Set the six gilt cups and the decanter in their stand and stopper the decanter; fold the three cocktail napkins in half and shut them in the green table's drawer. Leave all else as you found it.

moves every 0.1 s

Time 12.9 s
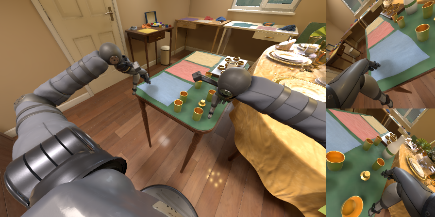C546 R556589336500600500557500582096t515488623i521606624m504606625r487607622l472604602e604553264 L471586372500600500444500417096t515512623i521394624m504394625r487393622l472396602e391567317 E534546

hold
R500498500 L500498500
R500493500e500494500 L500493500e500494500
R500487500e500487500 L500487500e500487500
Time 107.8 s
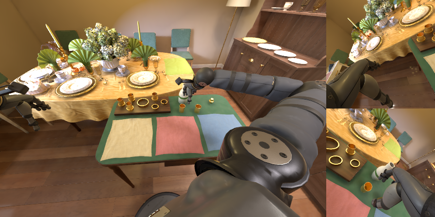C545 R538605378500600501492499600060t515510625i524584626m506585625r490540566l478539560e610552315 L377584323501600500539500408096t515512623i521394624m504394625r487393622l472396602e381517222 E462545

R543505507500507500500e516498473
R541505507500507500500e513497476
R536509505500506500500e510498480
R528514504500504500500
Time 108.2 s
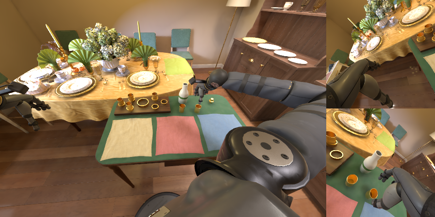C545 R555608381500600500501500600060t515510625i524584626m506585625r490540566l478539560e615551304 L377584323500600500539500408096t515512623i521394624m504394625r487393622l472396602e381517222 E462545

R517518503
R507523501500501499500
R502522500
R500516500
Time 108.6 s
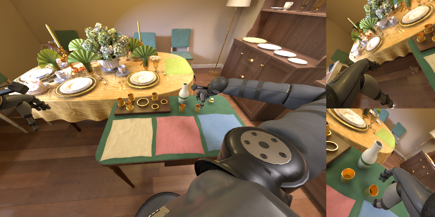C545 R558617381501600500503500600060t515510625i524584626m506585625r490540566l478539560e616551303 L377584323501600500539500408096t515512623i521394624m504394625r487393622l472396602e382517222 E462545

R500509500
R500504500
hold
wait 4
R499499500
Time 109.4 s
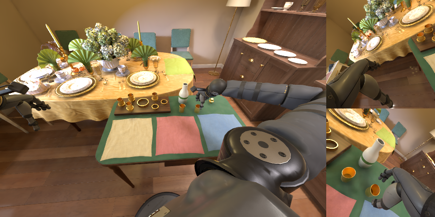C545 R558619382501600500503500600060t515510625i524584626m506585625r490540566l478539560e616551304 L377584323500600500539500408096t515512623i521394624m504394625r487393622l472396602e382517222 E462545

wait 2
R500500500
hold
R500501500
R500505500
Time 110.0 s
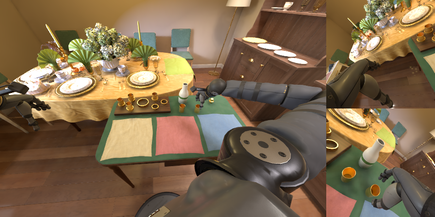C545 R558619382501600500503500600060t515510625i524584626m506585625r490540566l478539560e616551304 L377584323500600500539500408096t515512623i521394624m504394625r487393622l472396602e382517222 E462545

R500509500500500501500
R501515500
R501518500
R501516500
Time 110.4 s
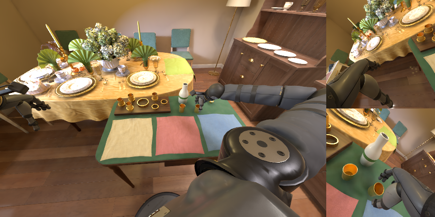C545 R558626382500600500503500600060t515510625i524584626m506585625r490540566l478539560e615551305 L377584323500600500539500408096t515512623i521394624m504394625r487393622l472396602e381517222 E462545

R500511500
R500506500
hold
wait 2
Rt500504500i500496500m500495500
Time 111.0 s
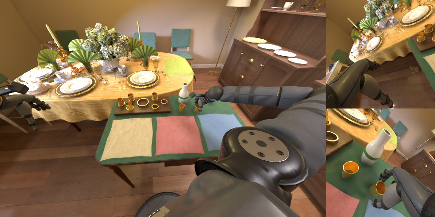C545 R558628382500600500503500600060t515510625i524584626m506585625r490540566l478539560e614551307 L377584323500600500539500408096t515512623i521394624m504394625r487393622l472396602e382517222 E462545

hold
Ri500495500m500495500
Rt500503500i500495500m500495500
Rt500504500i500495500m500495500
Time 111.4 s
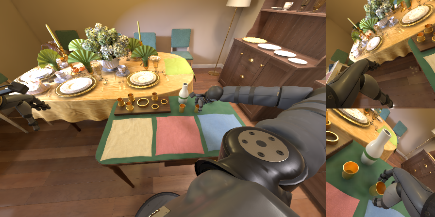C545 R558628382500600500503500600050t515513625i524579626m506578625r490540566l478539560e614551307 L377584323500600500539500408096t515512623i521394624m504394625r487393622l472396602e382517222 E462545

Ri500494500m500495500
Rt500504500i500494500m500495500
Rt500505500i500494500m500495500
Rt500505500i500494500m500495500
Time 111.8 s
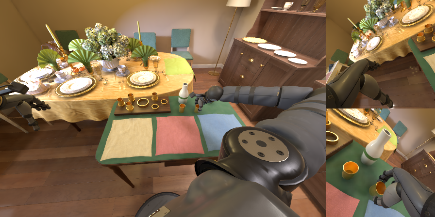C545 R558628382500600500503500600038t515518625i524571626m506572625r490540566l478539560e614551307 L377584323500600500539500408096t515512623i521394624m504394625r487393622l472396602e382517222 E462545

Rt500505500i500494500m500495500
Rt500502500i500498500m500495500
Rt500503499i500497499m500499499
Rt501510498i499495499m500497499r500500499l501501499
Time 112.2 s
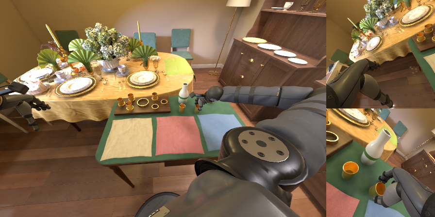C545 R558628382500600500503500600034t515519625i524568626m506568626r490540566l478539560e614551307 L377584323500600500539500408096t515512623i521394624m504394625r487393622l472396602e382517222 E462545

Rt501517496i499492498m500495498r500500497l501500497
Rt502520495i499490497m500492497l501500497
Rr500500497l501500497
Ri498490497m499491497r500500497l501501497
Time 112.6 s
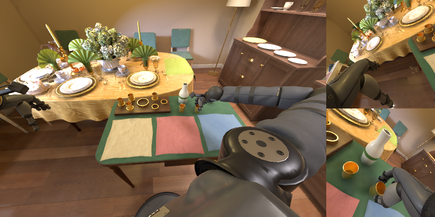C545 R558628382500600500503500600031t515522624i525567625m507568625r490540563l479539556e614551306 L377584323500600500539500408096t515512623i521394624m504394625r487393622l472396602e382517222 E462545

hold
Rr500500497l500500498
Rl500500498
Rr500501497l500500498
